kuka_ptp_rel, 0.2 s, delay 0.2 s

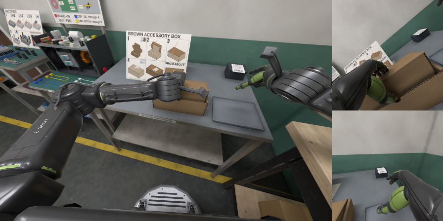R joints 75 72 -59 128 36 -80 109, 524 -315 185, 62 24 -75, 63 -72 29, 80, tips 15 0 125, 23 98 126, 5 91 128, -10 40 91, -22 44 92. L joints 85 18 -81 110 25 -84 77, 537 -45 122, 44 -10 -89, -87 19 -45, 68, tips 15 -6 124, 21 -88 125, 4 -89 126, -13 -88 122, -28 -90 109. Torso joints 275. Base. Camera 101 2 443, 68 3 -74, 5 -100 0

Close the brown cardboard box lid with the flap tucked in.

R: GRIP(96.0)
R: SET_little({little_x 0.3, little_y -1.3, little_z -1.7})
L: GRIP(51.9)
L: SET_middle({middle_x -0.1, middle_y 1.5, middle_z -0.6})
